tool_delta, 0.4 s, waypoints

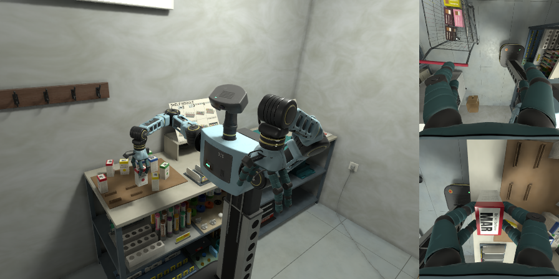R -330 744 1212, 0 100 0, -67 0 74, 35, tips 19 -25 130, 19 27 131, -19 26 130, -19 -26 131. L 164 387 559, 0 100 0, -62 0 78, 112, tips 19 66 131, 19 -66 131, -19 -66 131, -19 66 131. Base. Camera 969, 3 40 91, 100 -6 0

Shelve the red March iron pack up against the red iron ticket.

R500499499500500500485t500513496i500479493m500479493r500521493 L499499500500500500500 B373498498
